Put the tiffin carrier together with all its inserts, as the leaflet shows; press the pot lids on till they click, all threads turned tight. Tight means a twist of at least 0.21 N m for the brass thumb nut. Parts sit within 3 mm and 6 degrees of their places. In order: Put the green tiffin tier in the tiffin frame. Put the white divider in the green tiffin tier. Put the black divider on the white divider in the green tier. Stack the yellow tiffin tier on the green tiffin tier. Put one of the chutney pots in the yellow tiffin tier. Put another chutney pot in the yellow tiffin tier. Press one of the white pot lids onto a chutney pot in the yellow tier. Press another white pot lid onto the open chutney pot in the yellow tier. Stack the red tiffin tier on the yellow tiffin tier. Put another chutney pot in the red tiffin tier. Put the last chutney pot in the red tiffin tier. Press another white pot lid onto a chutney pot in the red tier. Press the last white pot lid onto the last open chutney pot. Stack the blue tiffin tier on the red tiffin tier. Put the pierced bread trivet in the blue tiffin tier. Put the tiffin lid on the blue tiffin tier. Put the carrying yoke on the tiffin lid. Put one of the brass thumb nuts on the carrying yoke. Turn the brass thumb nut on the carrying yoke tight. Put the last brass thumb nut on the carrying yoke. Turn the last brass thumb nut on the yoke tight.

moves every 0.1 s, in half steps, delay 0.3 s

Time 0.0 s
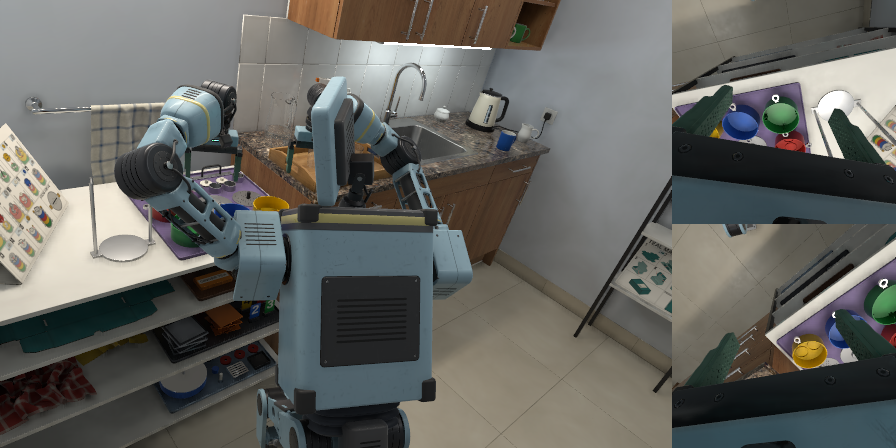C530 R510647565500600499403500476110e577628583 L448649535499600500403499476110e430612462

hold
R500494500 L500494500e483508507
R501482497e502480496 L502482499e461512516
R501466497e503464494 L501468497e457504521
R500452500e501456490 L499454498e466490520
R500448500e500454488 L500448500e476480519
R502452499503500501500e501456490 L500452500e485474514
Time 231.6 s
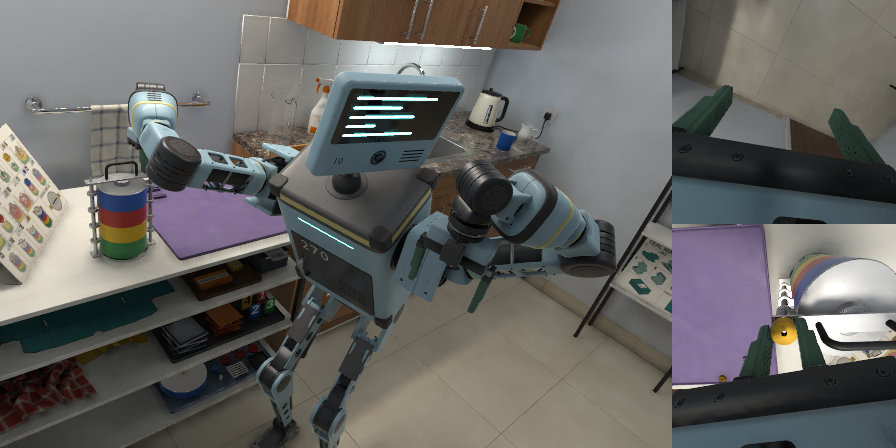C530 R399667565500600499422500438027e431626498 L573627419500600499581499441110e642601437

R498502501500606500500e500500500
R498502501500604500500e500500500
R500502500500604500500e497510499
R500502500500604500500e498504501
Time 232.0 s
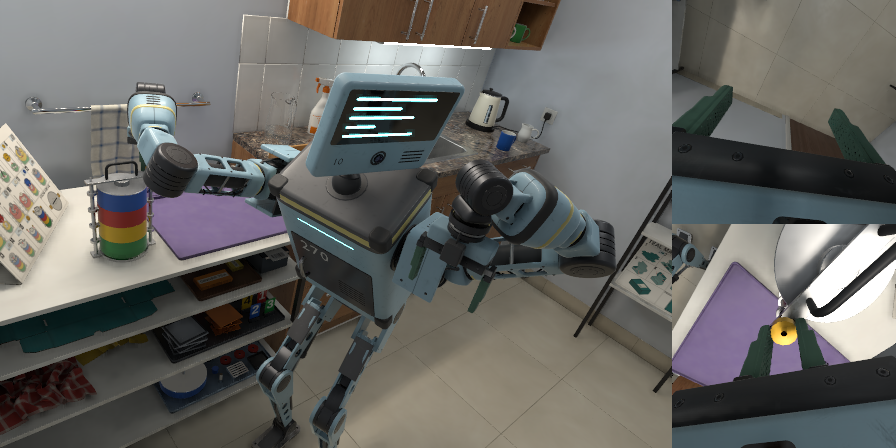C530 R399667565500600500401500512027e430628498 L573627419500600499581499441110e642601438

R498502501500604500500e503492501
R500502500500604500500e500500500
R500502500500604500500e502498499
R500502500500606500500e498504501
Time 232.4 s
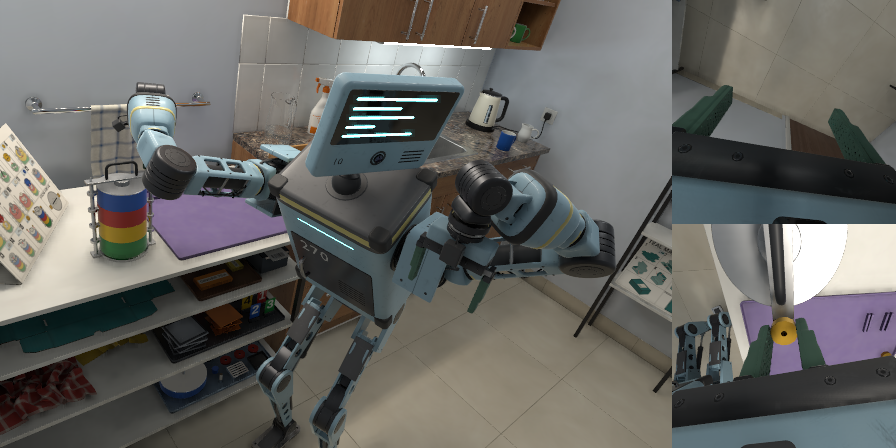C530 R399667565500600500432500573027e430629498 L573627419500600499581499441110e642601437

R500502500500606500500e501496502
R498502501500604500500e498502501
R500502500500604500500
R500502500500590500500e489526502
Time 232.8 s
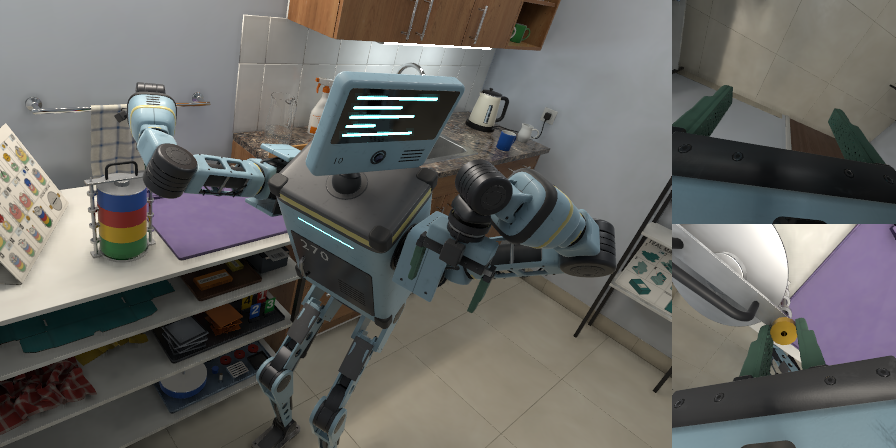C530 R399667565500600500504500600027e430629497 L573627419500600499581499441110e642601437

R500502500500548500500
R500502500500514500500
hold
hold
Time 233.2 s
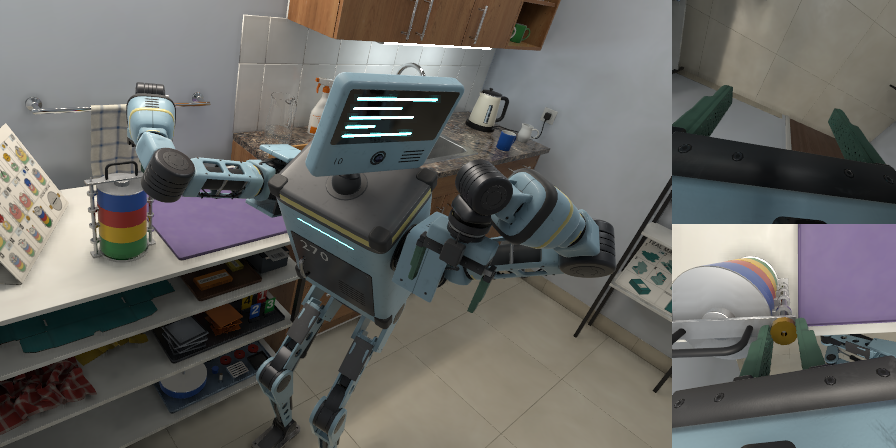C530 R399667566500600500571500571027e429632498 L573627419500600499581499441110e642601437

R500502500500452500510e520454498
R500502500500406500500
R500500500500390500500e523446503
R500500500500390500500
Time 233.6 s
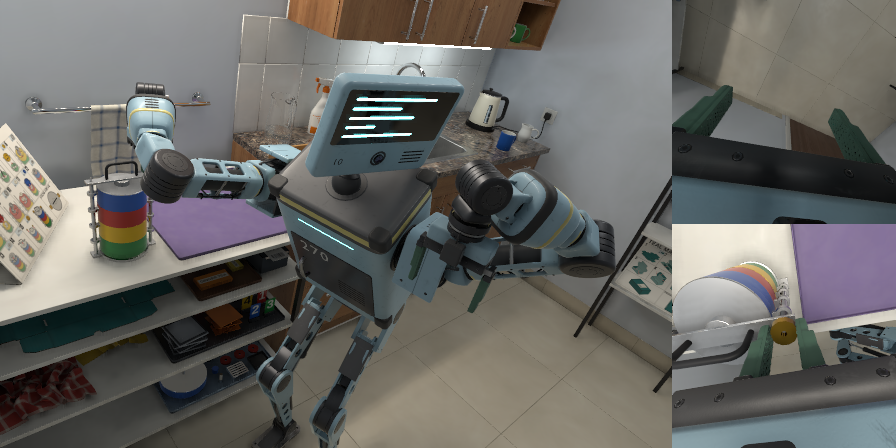C530 R399667566500600500575500566027e429632498 L573627419500600499581499441110e642601438

R500498500500390500500e521456504
R500500500500390500500
R499498498500394500500
R500498500500398500500
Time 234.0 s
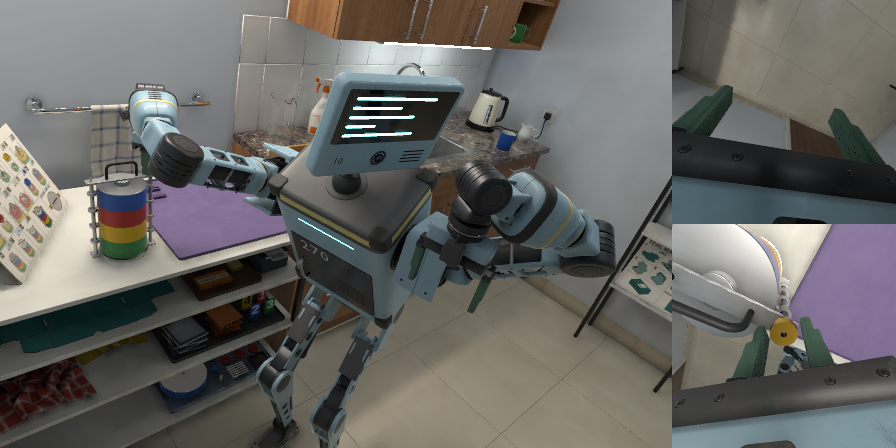C530 R399667566500600500498500600037e435618498 L573627419500600499581499441110e642601437

R500500500500398500500
R500500500500394500500
R500500500500390500500e519456517
R500500500500390500500
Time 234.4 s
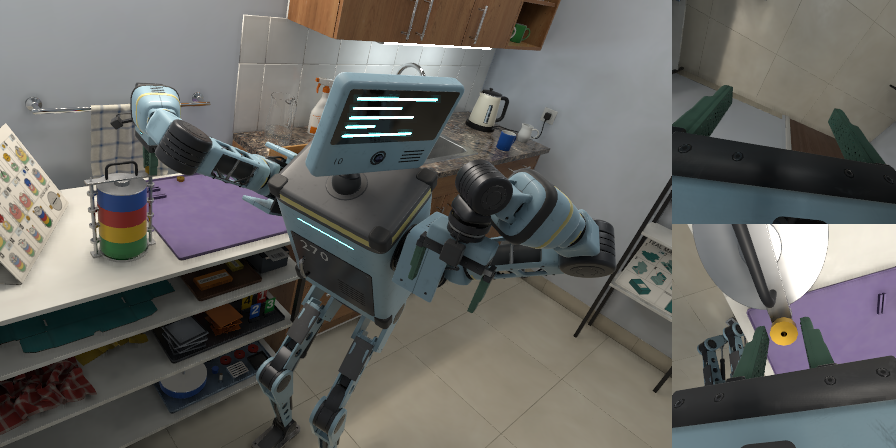C530 R399667565500600500434500575037e438612499 L573627419500600499581499441110e642601437

R500500500500390500500e523452523
R500500500500390500500
R500498500500390500500e525454530
R500500500500392500500
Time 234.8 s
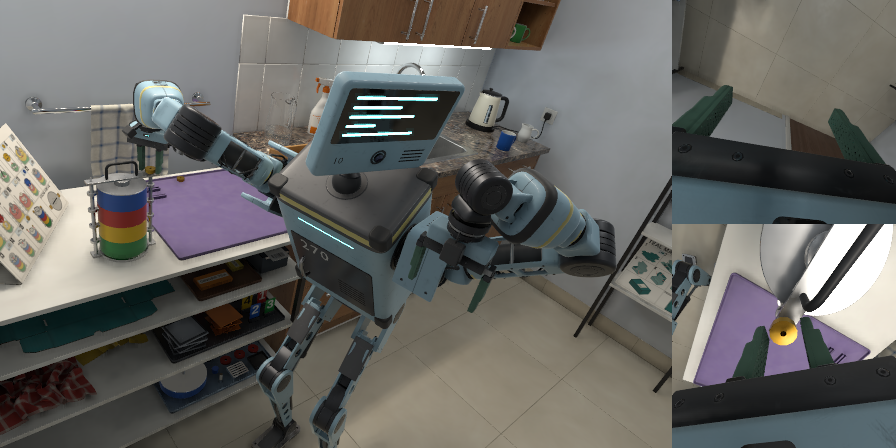C530 R399667565500600500400500503037e441604502 L573627419500600499581499441110e642601438

R500500500500394500500
R500500500500396500500e507484512
R500500500500398500500e498502497
R500500500500400500500e498504497
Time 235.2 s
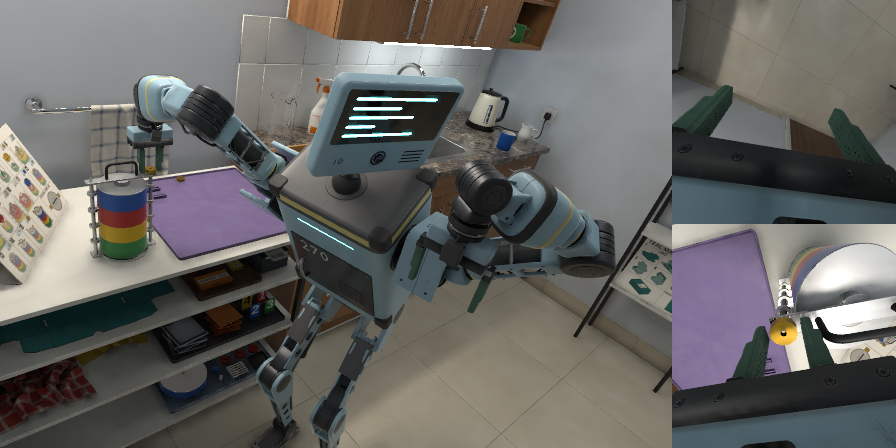C530 R399667565500600500431500428037e447594509 L573627419500600499581499441110e642601437

R500500500500402500500e502496503
R500500500500400500500e501498502
R500500500500400500500e498504497
R500500500500400500500e499502498
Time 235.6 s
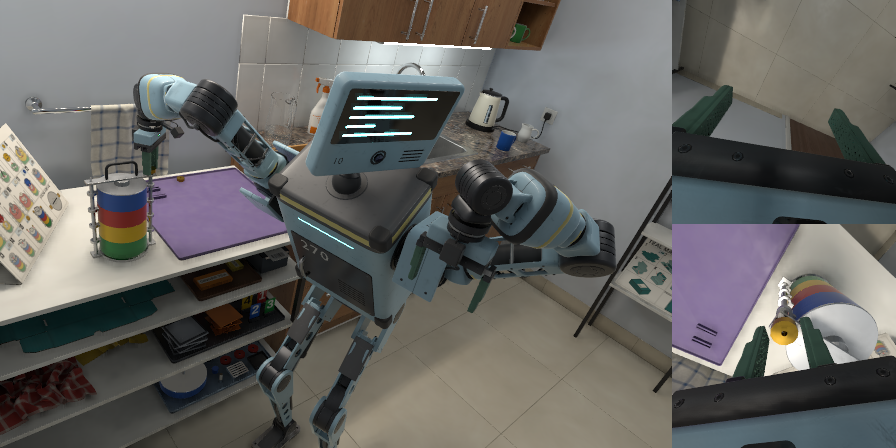C530 R399667565500600500501500400037e448592510 L573627419500600499581499441110e642601437

R500500500500400500500e502496503
R500500500500400500500e503498501
R500500500500406500463e497510490
R500500500502472499500e473554458
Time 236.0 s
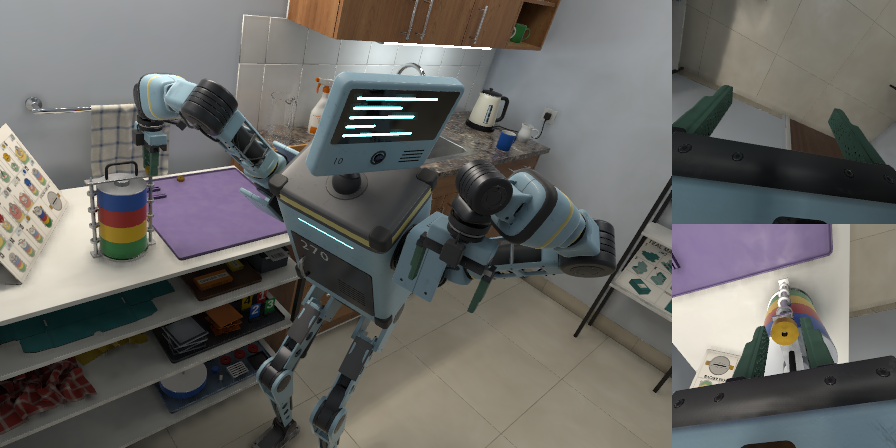C530 R399667565500600500570500428037e448592510 L573627419500600499581499441110e642601437

R500500500502556499500e457586444
R500500500500598500500
R500500500500610500500
R500500500500612500500
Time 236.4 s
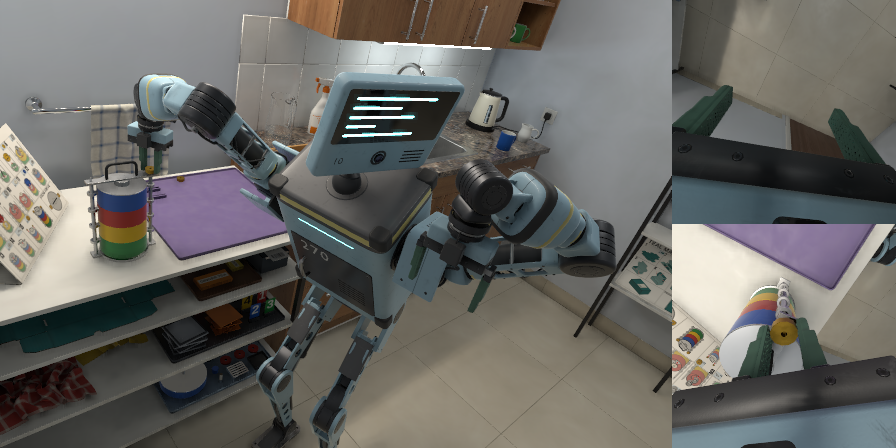C530 R399667566501600500595499468029e443601504 L573626419500600499581499441110e642601438

R500500500500610500500
R500500500500610500500e485532490
R498500501500606500500e489524493
R498500501500606500500
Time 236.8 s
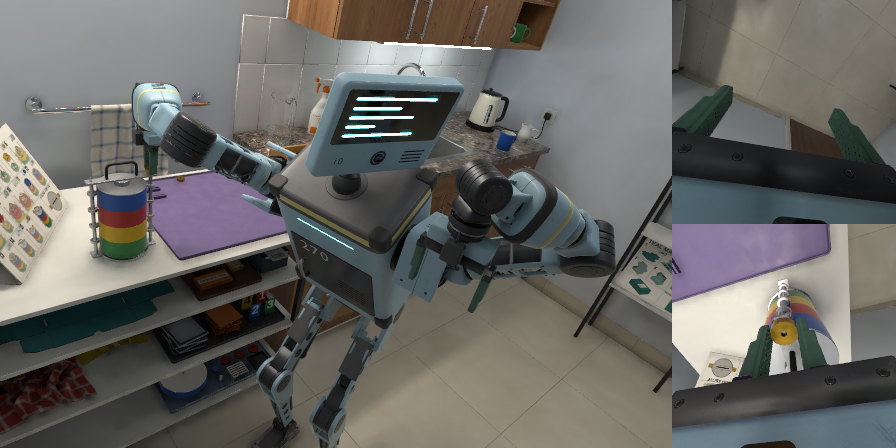C530 R399667565501600500551499414028e438610500 L573627419500600499581499441110e642601438

R498500501500608500500e483538494
R498500501502608499500
R498500501502610499500
R498500501502610499500e485538498
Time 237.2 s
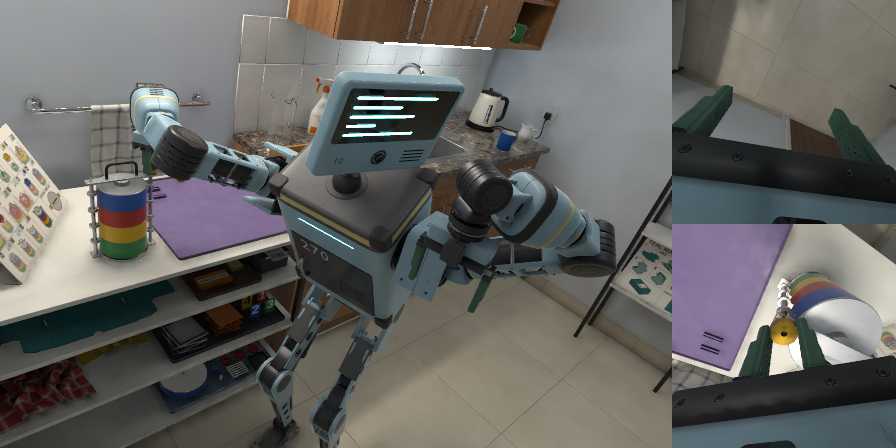C530 R399667565500600499472499404028e435618498 L573627419500600499581499441110e642601437

R498502501502608499500
R498502501500610500500
R498502501500610500500
R498502501502608499500e488532503
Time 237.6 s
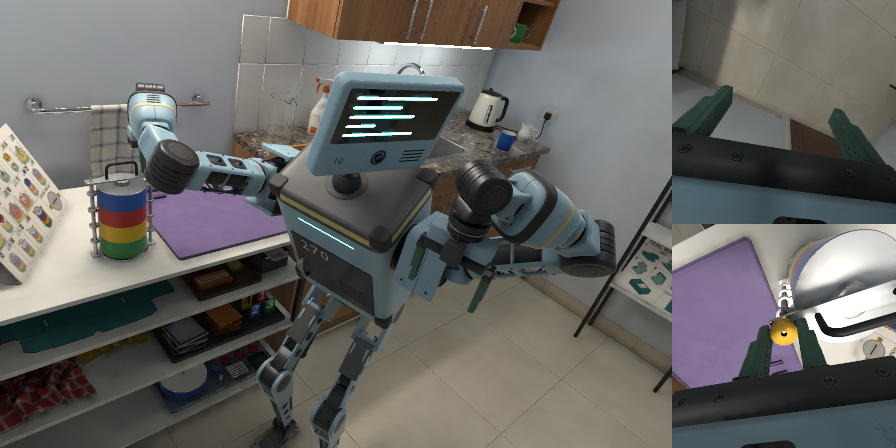C530 R399667565500600499410500456028e431626498 L573627419500600499581499441110e642601437

R500502500502606499500e498506501
R500502500500604500500e502498499
R500502500500604500500e498504501
R500502500500604500500e495510503
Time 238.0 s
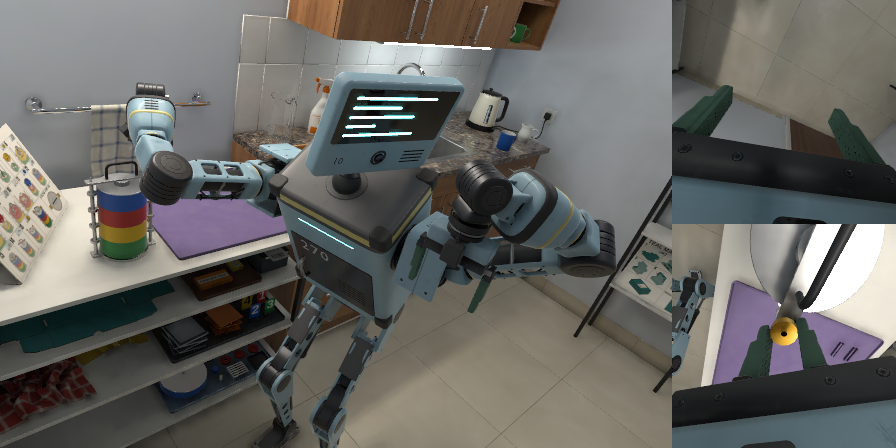C530 R399667565500600500407500536028e428634498 L573627419500600499581499441110e642601437

R500502500500606500500e503492501
R500502500500604500500
R500502500500604500500e499502498
R500502500500606500500e501498497
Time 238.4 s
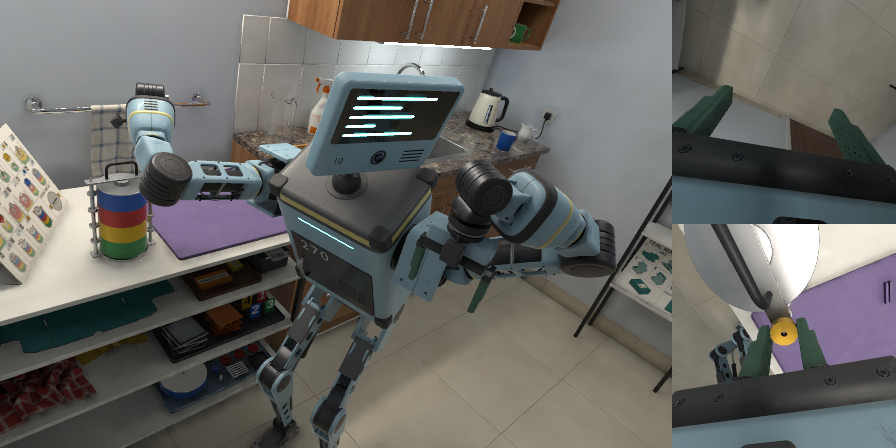C530 R399667565500600500460500591028e428635498 L573627419500600499581499441110e642601437

R500502500500608500500
R500502500500592500500e492522502
R500502500500550500500
hold
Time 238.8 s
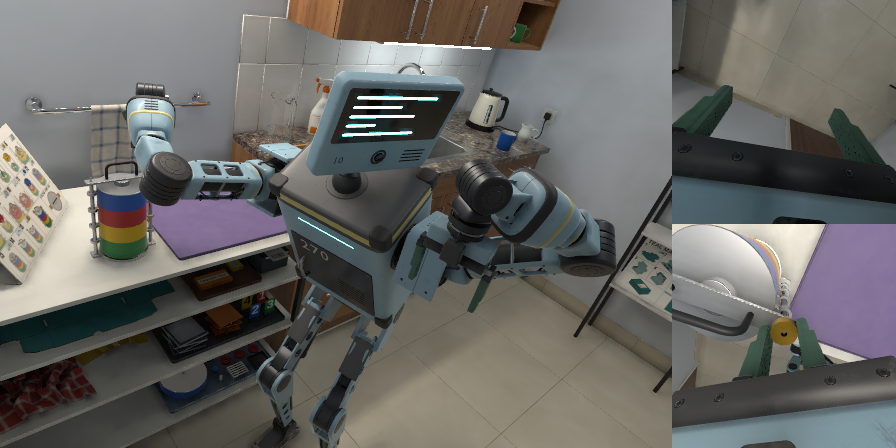C530 R399667566500600500546500589028e427636498 L573627419500600499581499441110e642601437

hold
hold
R500502500500454500510e511472496 Le499500498
R500502500500410500508
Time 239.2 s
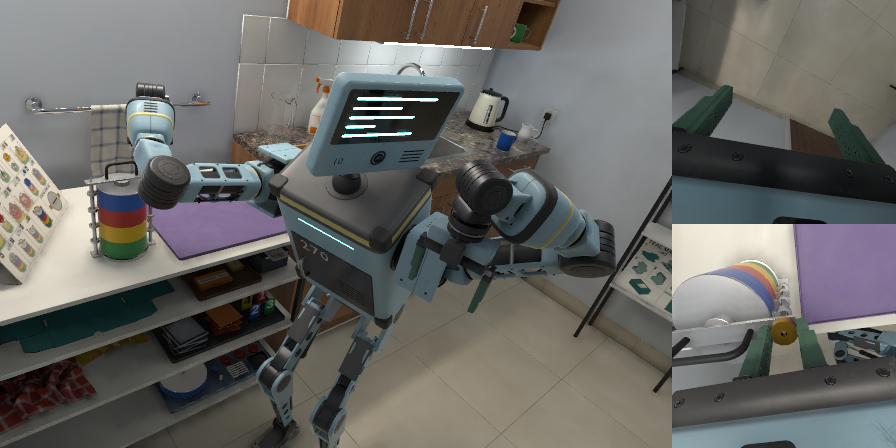C530 R399667566500600500572500569028e427637499 L573627419500600499581499441110e642601437

R500500500500396500500e518460494
R500498500500394500500
R500498500500394500500
R500500500500394500500e518462499
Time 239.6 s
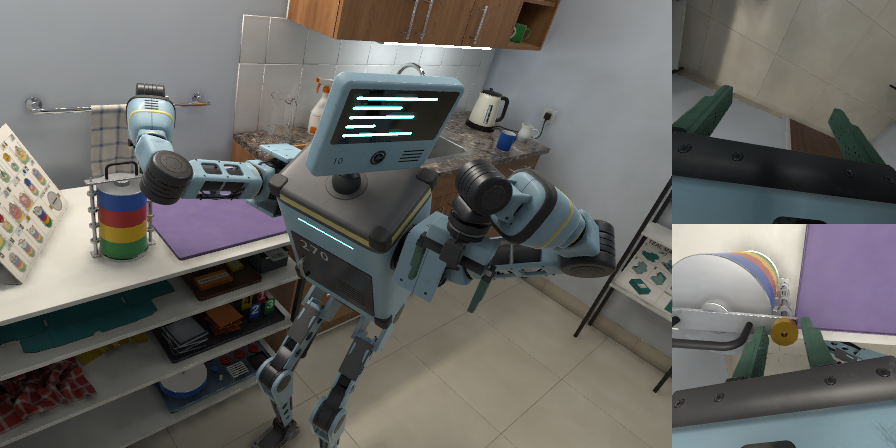C530 R399667566500600500546501589036e429633498 L573627419501600499581499441110e642601437

R500500500500396500500
R500498500501394502500
R500498500501394502500e520460502
R500500500500396500500
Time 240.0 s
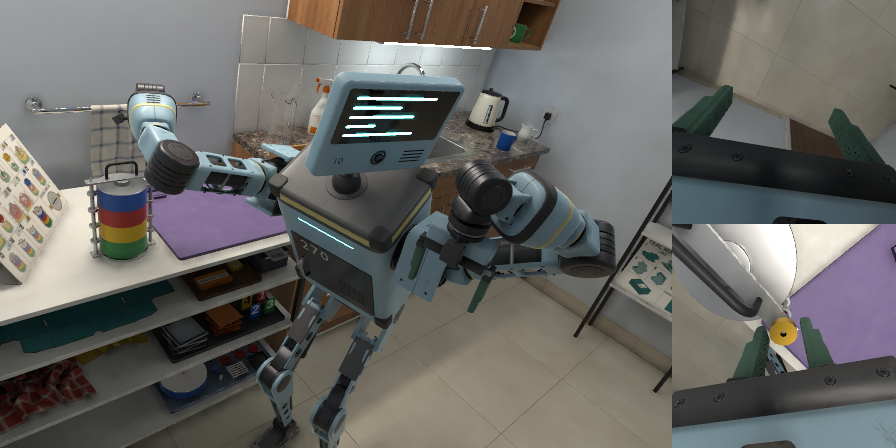C530 R399667566500600499469501595036e432624498 L573627419501600499581499441110e642601437

R500500500500396500500e518458510
R500500500500396500500
R500500500500396500500e520456514
R500500500500396500500
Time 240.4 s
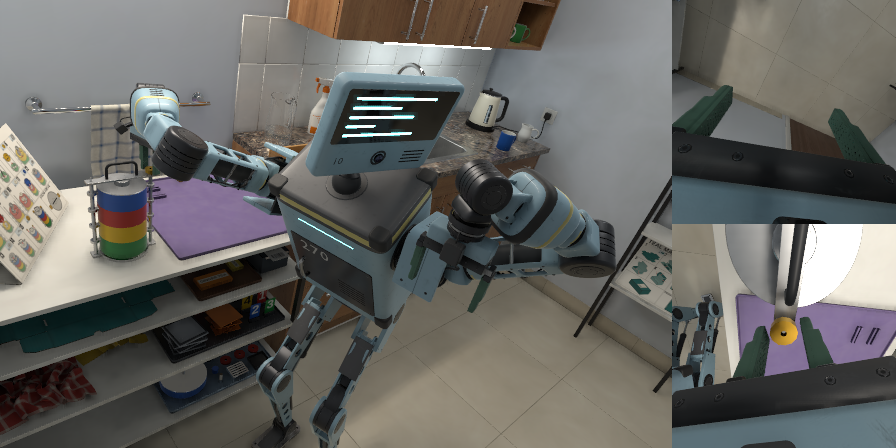C530 R399667566500600500406500534036e437614499 L573627419500600499581499441110e642601437

R500500500500394500500e522456517
R500500500500394500500
R500498500500394500500e522456522
R500498500500396500500
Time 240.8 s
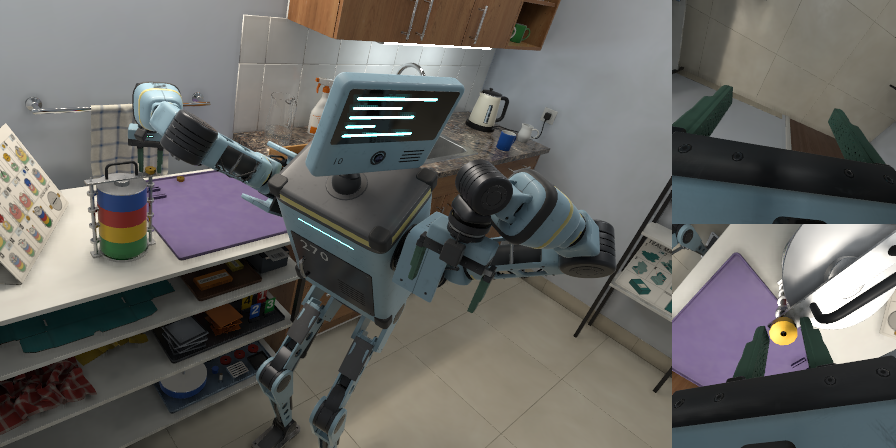C530 R399667566500600499406500467036e440607501 L573627419500600499581499441110e642601437

R500500500500396500500e515470517
R500500500502400499500e508490505
R500500500500400500500e500504496
R500500500500400500500e500504496
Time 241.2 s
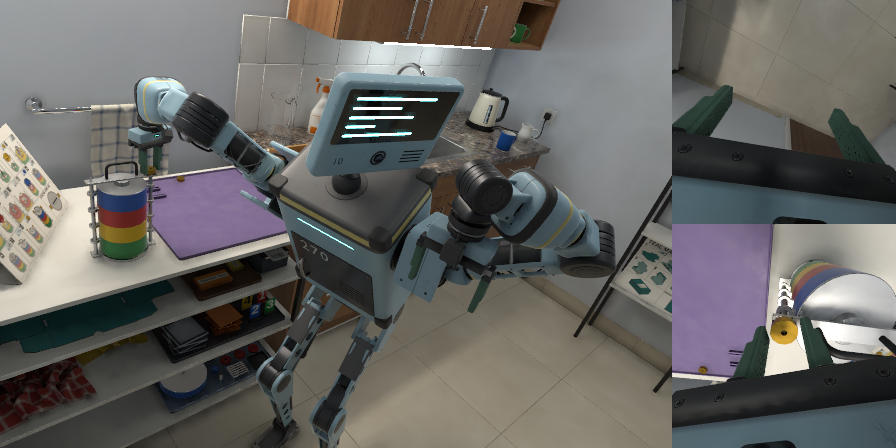C530 R399667566500600499459499409036e445597506 L573627419500600499581499441110e642601437

R500500500500400500500e502498499
R502500499500400500500e501502497
R500500500500400500500e498504497
R500500500500400500500e500500500
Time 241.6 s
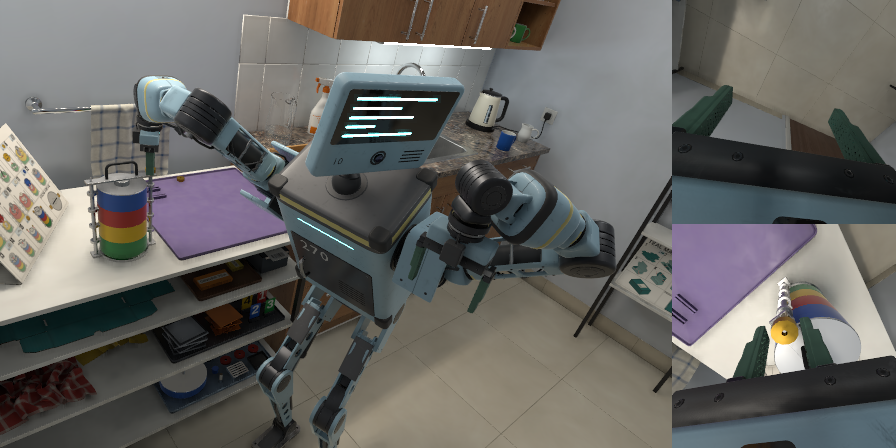C530 R399667566500600500533500406036e445596507 L573627419500600499581499441110e642601437

R500500500500400500500e500500500
R500500500500400500500
R500500500500446500464e497508495
R501500502500528500500e471560463
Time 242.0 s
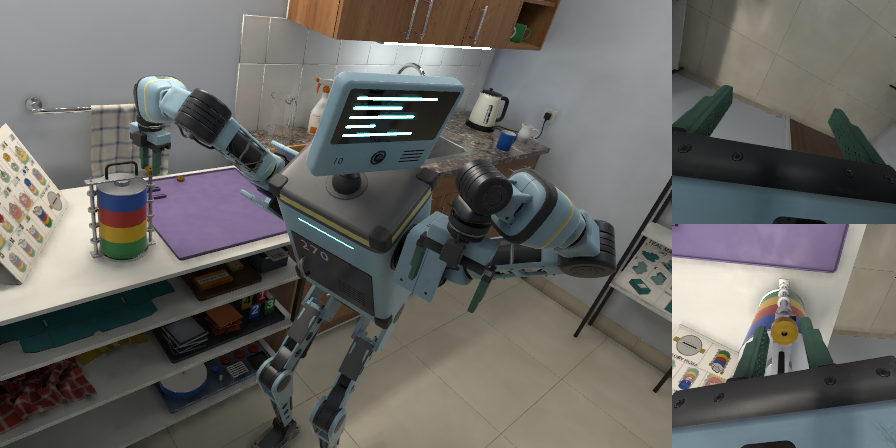C530 R399667565500600500589500454036e445596507 L573627419500600499581499441110e642601437

R500502500500582500500
R499502498500600500500
R500502500500606500500
R500502500500604500500
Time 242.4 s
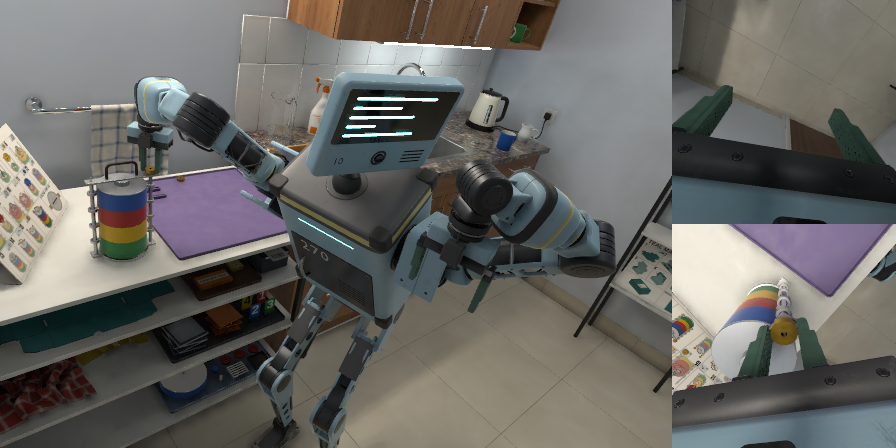C530 R399667566500600500599500485029e443601504 L573627419500600499581499441110e642601437

R499502498502604499500
R497502499500604500500e486530492
R498502501500604500500
R498502501500604500500e485530495
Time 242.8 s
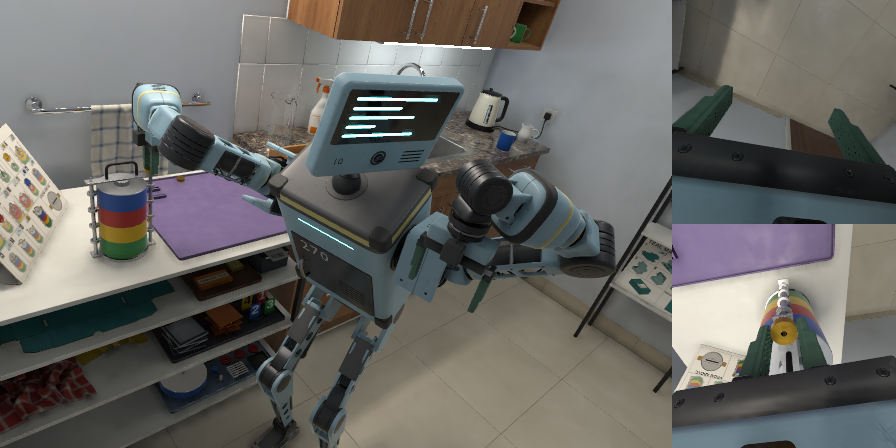C530 R399667566500600500553500415029e437615499 L573627419500600499581499441110e642601437

R498502501500602500500
R498502501500604500500
R498502501500604500500
R498502501500604500500e489528497
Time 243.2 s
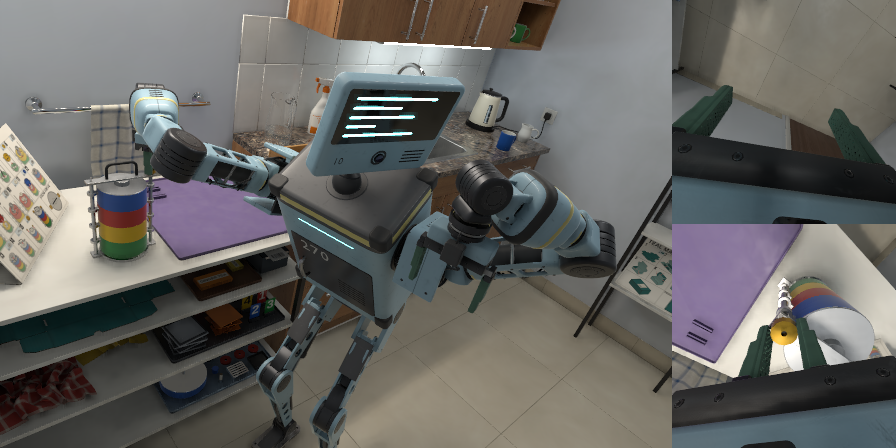C530 R399667565500600500489500401029e434619498 L573627419500600499581499441110e642601437

R498502501500604500500e499506498
R498502501500604500500e500500500
R498502501500602500500e501502497
R498502501502602499500e504492500
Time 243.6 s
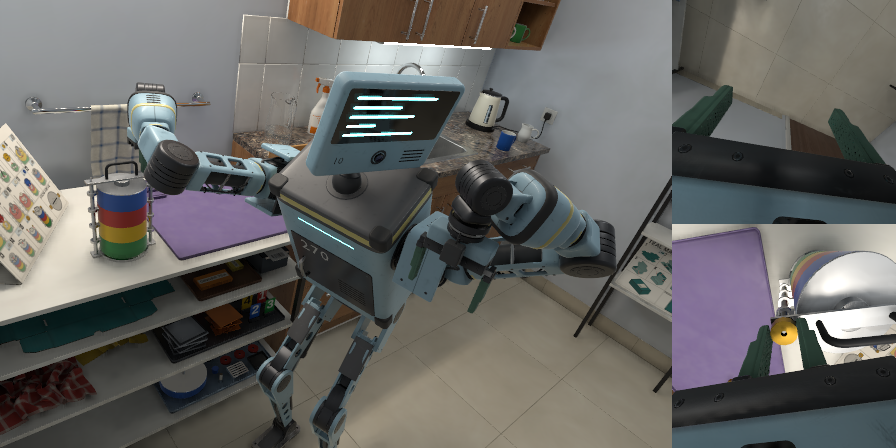C530 R399667565500600499422500437029e431626498 L573627419500600499581499441110e642601437

R498502501502602499500e498504501
R499502503500602500500e498502501
R499502503500602500500e500498500
R501502502500602500500e500500500
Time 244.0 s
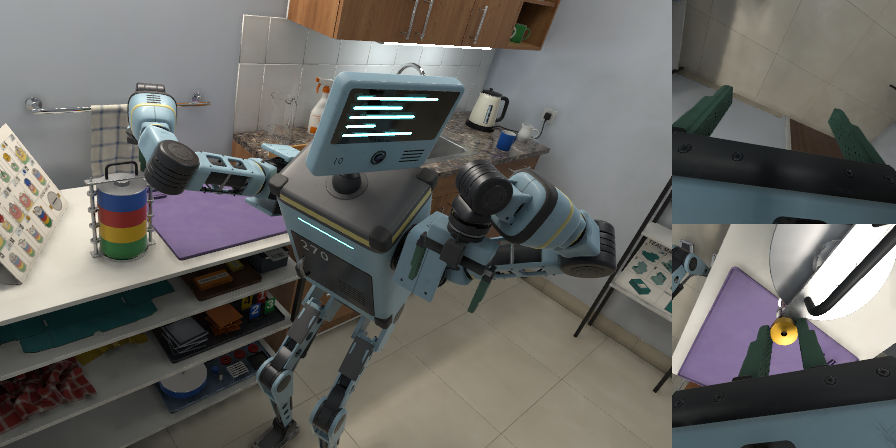C530 R399667565500600500402500519029e431626498 L573627419500600499581499441110e642601437

R500502500500602500500e500502500
R500502500500602500500e496512500
R501502502500602500500e500500500
R501502502500602500500e500500500
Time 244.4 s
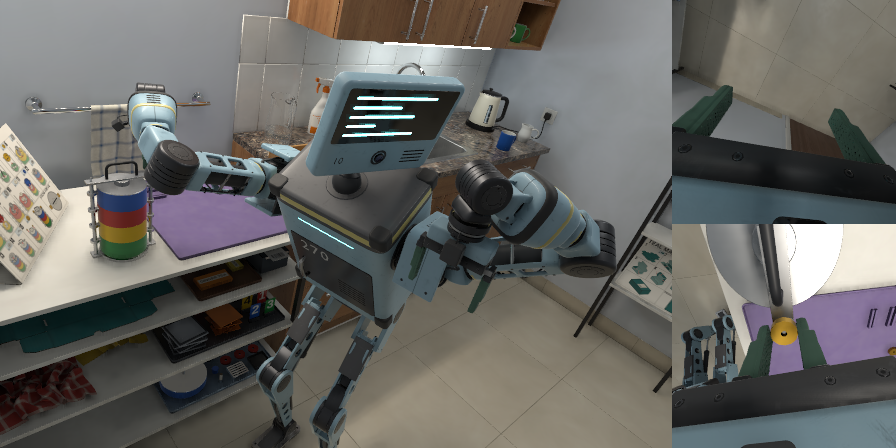C530 R399667565500600499436500577029e431626498 L573627419500600499581499441110e642601437

R500502500500580500500e499498503
R500500500500500500500e500500500
hold
hold
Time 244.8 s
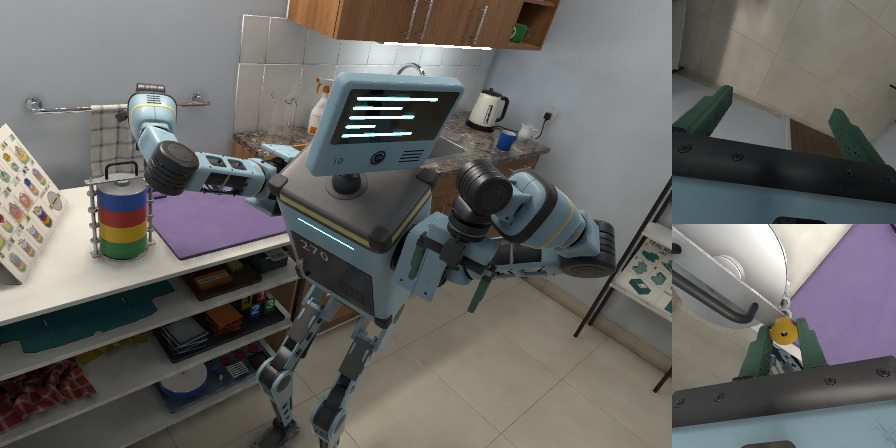C530 R399667565499600500514500599029e431627498 L573627419500600499581499441110e642601437

hold
hold
R500500500500504500500
R500502500500526500500e504492500
R500502500500546500500e505486501
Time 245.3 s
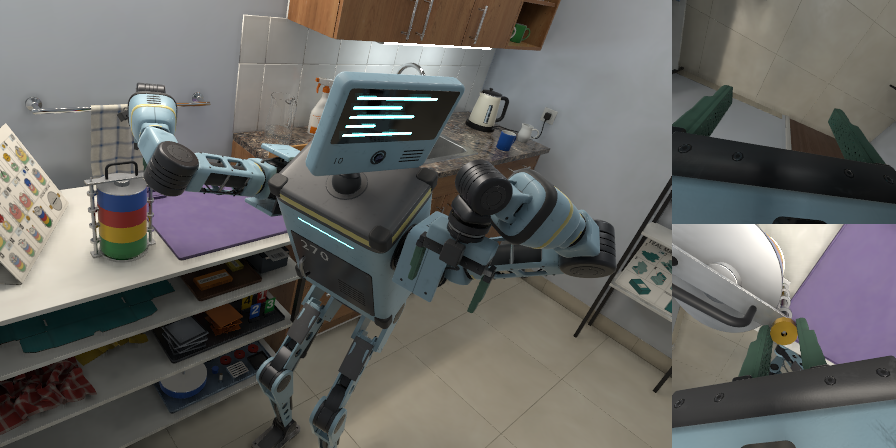C530 R399667565499600500507500600028e431627497 L573627419500600499581499441110e642601437

R500502500499536498500
hold
hold
hold
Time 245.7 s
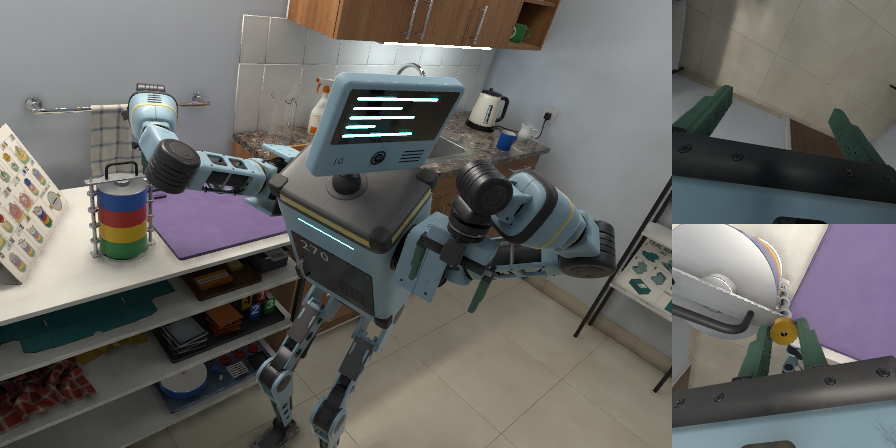C530 R399667565500600500526500597029e432625497 L573627419500600499581499441110e642601437

R500502500500512500500
R500502500500522500500
R500502500500518500500
hold
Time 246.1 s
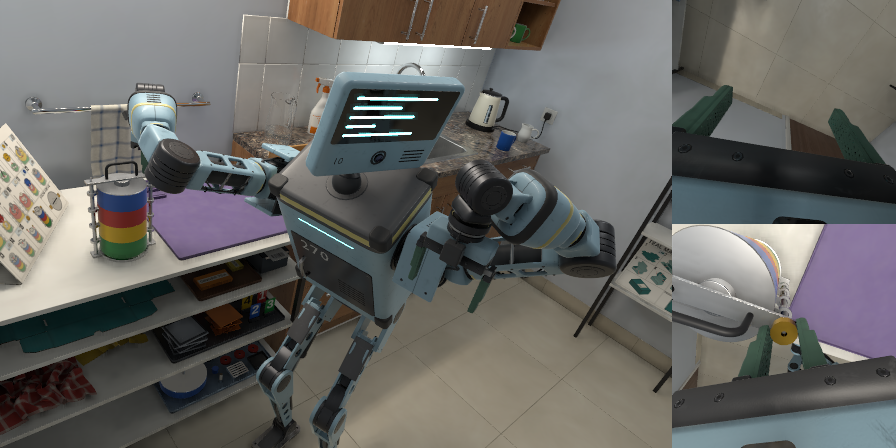C530 R399667565500600500529500596029e432625498 L573627419500600499581499441110e642601437

hold
R500502500500516500500
R500502500500530500500e499506498
R500502500500524500500
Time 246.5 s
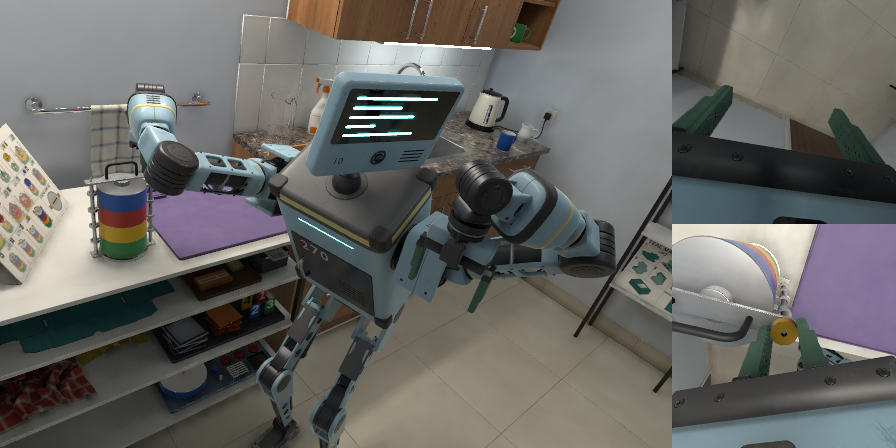C530 R399667566500600500538500592029e431626498 L573627419500600499581499441110e642601437

hold
hold
hold
R500502500500522500500
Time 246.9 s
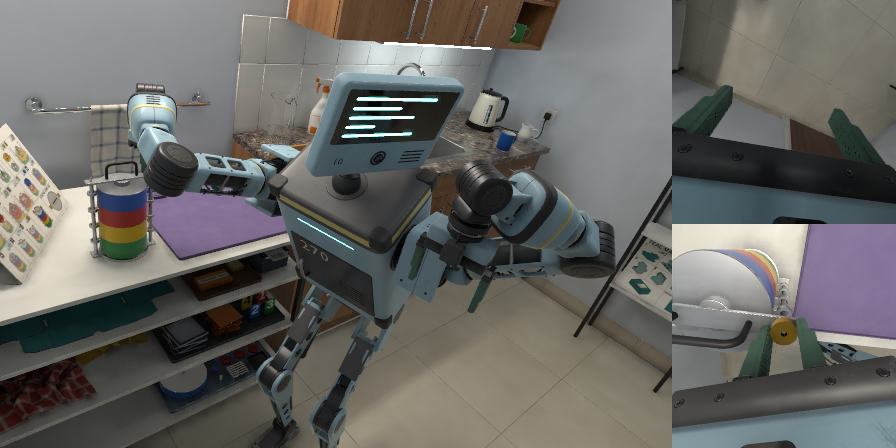C530 R399667566500600500552500586028e431627498 L573627419500600499581499441110e642601437

R500502500500544500500
R500502500500552500500
R498500501500550500500
R500500500500534500500e499506498
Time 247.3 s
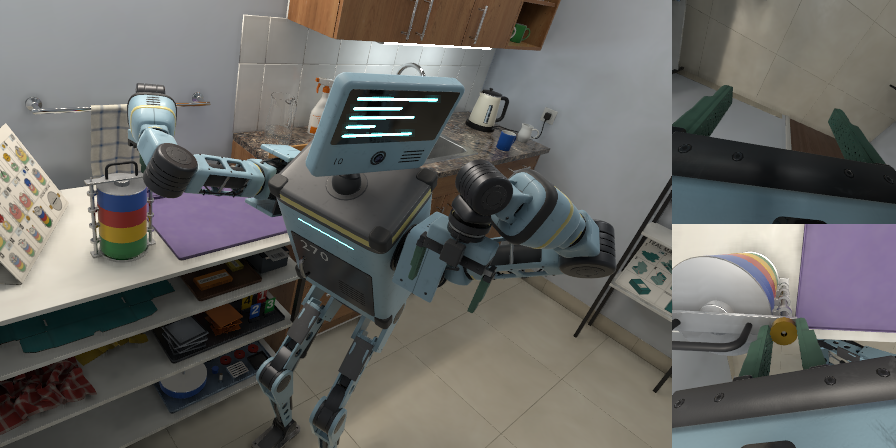C530 R399667565500600500561500579028e431628498 L573627419500600499581499441110e642601437

R500500500500516500500
hold
hold
R499500498500504500510
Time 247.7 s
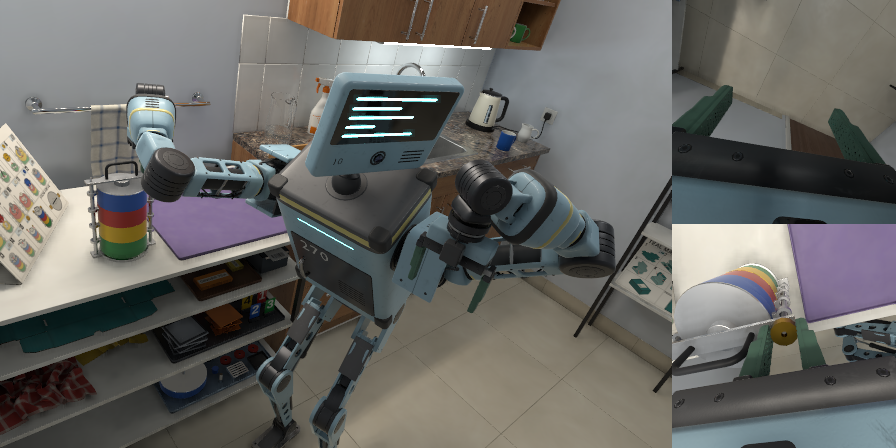C530 R399667566500600500580500560027e429631498 L573627419500600499581499441110e642601437

hold
hold
hold
hold
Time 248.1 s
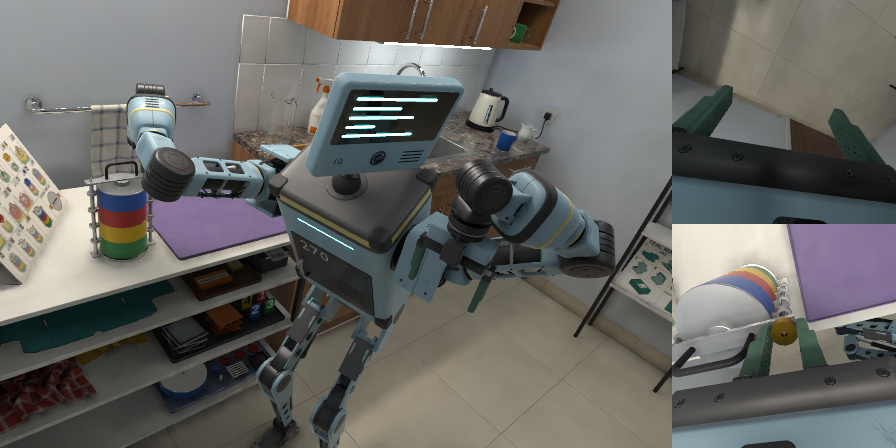C530 R399667565500600500580500560036e429631498 L573627419500600499581499441110e642601437

hold
R500478512500494500500
R500460523500484500500
R499468538500474500500
R496488549500466500500
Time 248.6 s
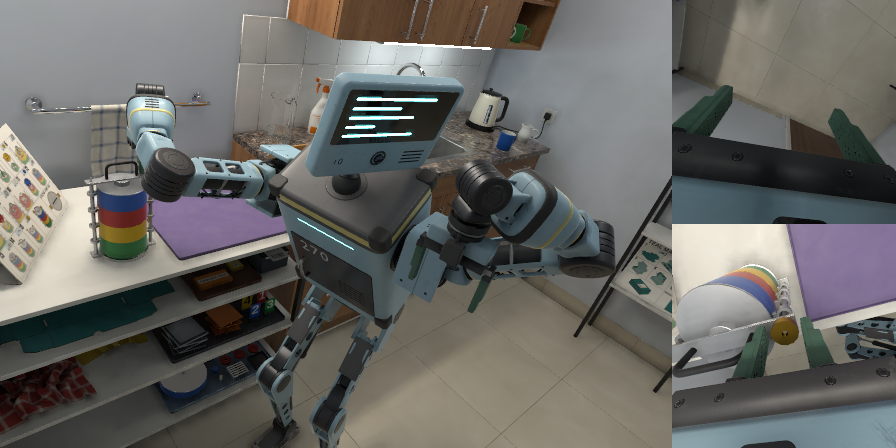C530 R398667566500600500581500559037e429631498 L573627419500600499581499441110e642601437

R495496554500462500500
R495498554500462500500
R498500555500462500500e482470543
R498502555500462500500e485470541
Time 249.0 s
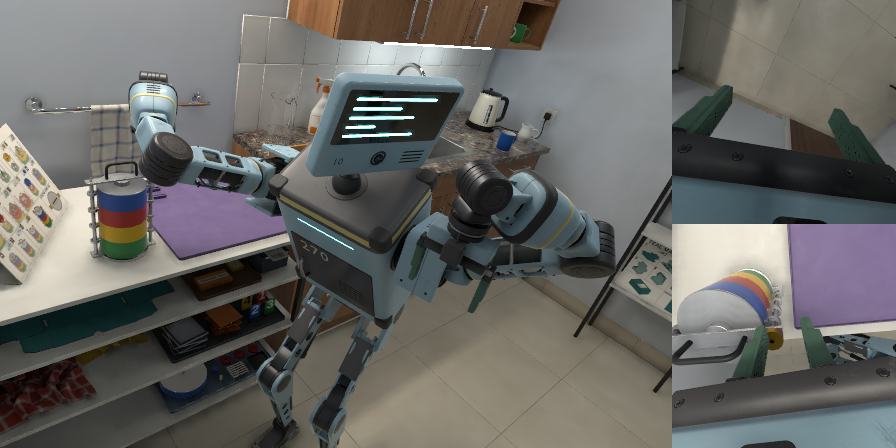C530 R398661574500600500566500575037e426625504 L573627419500600499581499441110e642601437

R498500555501462502500e486472543
R497500553501462502500e486476543
R497502553500464500500e487478545
R497506553502462499500e487482545
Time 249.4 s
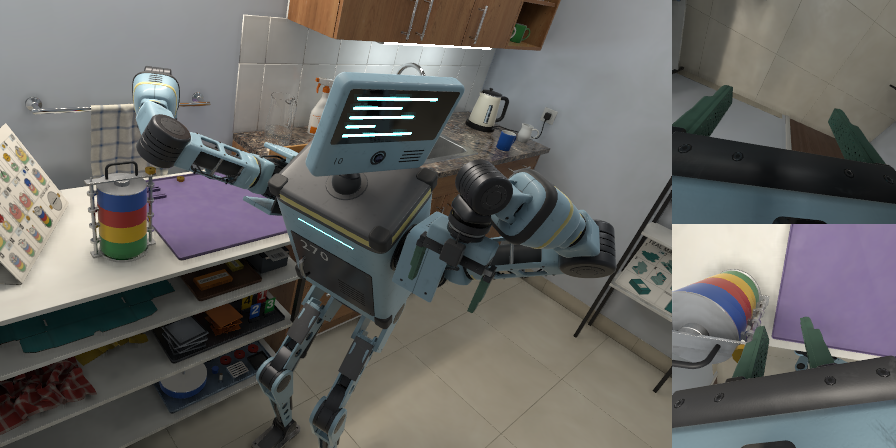C530 R397661588500600499538501592037e421617516 L573627419500600499581499441110e642601437

R497508553502462499500e489484544
R497508550500464500500
R497510550500462500500
R496512549501462502500
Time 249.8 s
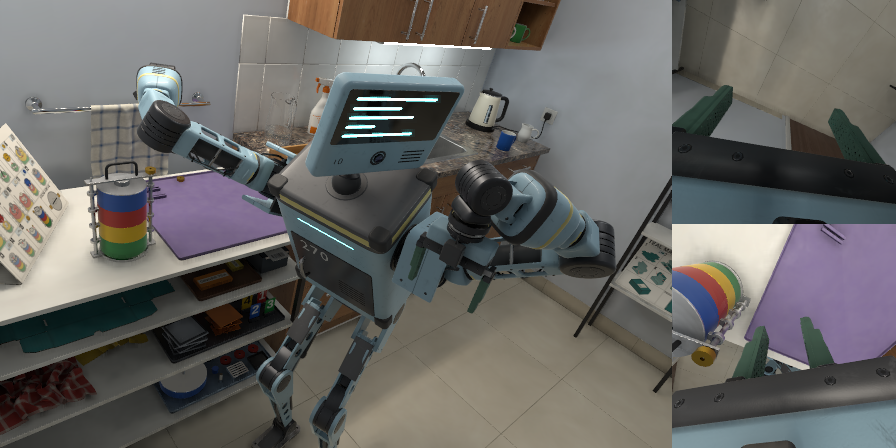C530 R397662598500600500514500599037e419614524 L573627419500600499581499441110e642601437

R496516549501462502500
R496518549500462500500e482512543
R496518549500462500500e480518544
R496522549500462500500e481522542
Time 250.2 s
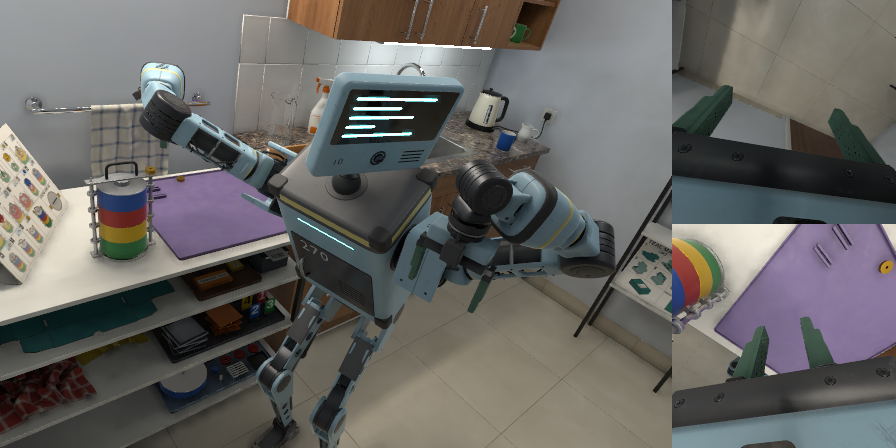C530 R396664609500600500485500599037e417611534 L573627419500600499581499441110e642601437

R497524546500464500500e481526542
R499524545500464500503
R497528546501462502500e490512543
R499530545501462502500e487526540
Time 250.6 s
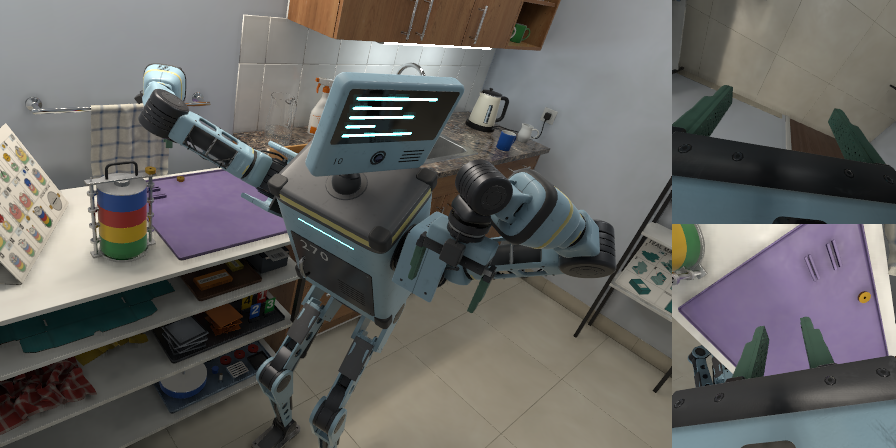C530 R396669620500600499457501590037e413614544 L573627419500600499581499441110e642601437

R499530545500462500500e487530540
R496530544500462500500e493516544
R496532544500462500500e496514544
R498532543501464502500e492530542
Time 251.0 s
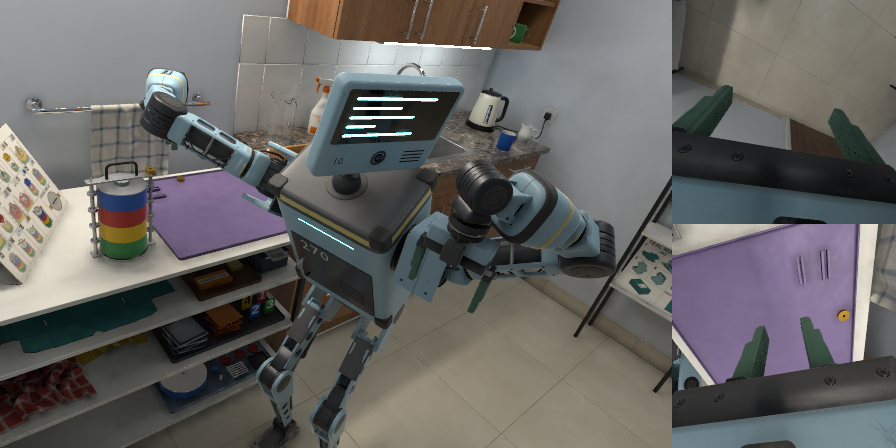C530 R396675630500600500434500575040e411618553 L573627419500600499581499441110e642601437

R498532543501464502500e492534542
R499532545500462500500e499520545
R499532545500462500500
R498532543500462500500e502524543
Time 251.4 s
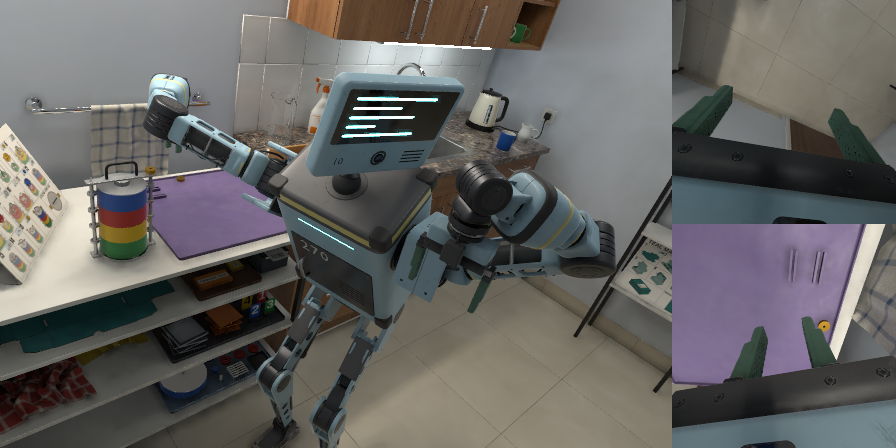C530 R395682639500600500415500553040e409623563 L573627419500600499581499441110e642601437

R496530544501462502500e499538542
R496530544501464502500e503530545
R498530543500464500500
R499532545500462500500
